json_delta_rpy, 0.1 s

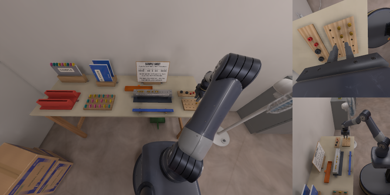R 498 -261 89, 0 0 -100, -100 1 0, 24. Base. Head 0 52. Camera 16 152 723, 62 0 -79, 0 -100 0

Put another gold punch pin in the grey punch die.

{"arm": {"position": {"x": -1.0, "y": -4.7, "z": -7.4}}}
